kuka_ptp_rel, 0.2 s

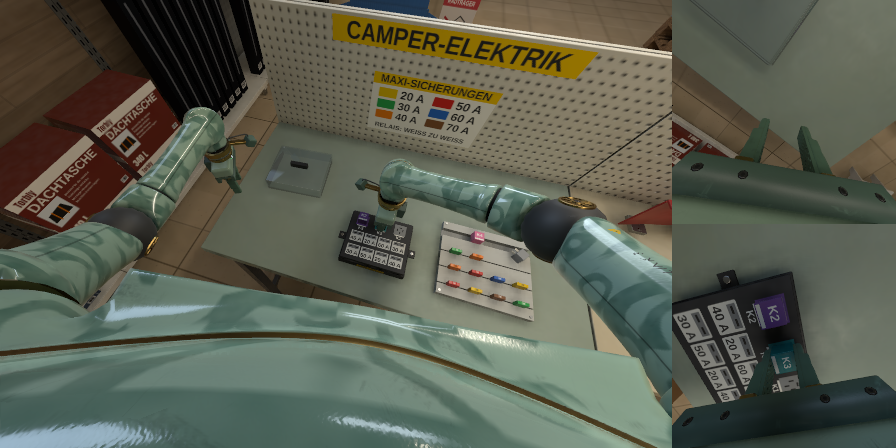R joints 58 12 -94 65 87 -79 -1, 445 -66 48, 0 1 -100, 99 -14 0, 27. L joints 32 29 -20 66 71 -111 -29, 482 383 97, 0 0 -100, -93 -37 0, 40. Torso joints 546. Base. Camera 82 11 685, 47 8 -88, 17 -99 0

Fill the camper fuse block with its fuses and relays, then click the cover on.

R: PTP_REL {A1 0.02, A2 0.31, A3 0.24, A4 0.23, A5 0.14, A6 0.26, A7 -0.38}
R: GRIP(41.8)
L: PTP_REL {A1 -0.03, A2 0.01, A3 0.01, A4 0.07, A5 0.01, A6 -0.03, A7 0.04}
